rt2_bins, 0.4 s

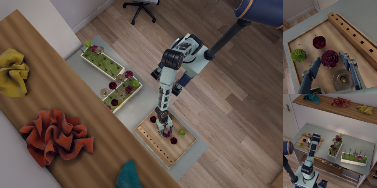R 581 279 48, 24 52 -82, 91 -42 0, 70. Base. Camera 647 80 1260, -13 -12 -98, -66 75 0

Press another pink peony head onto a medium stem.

0 129 129 127 129 129 128 126 128 128 128
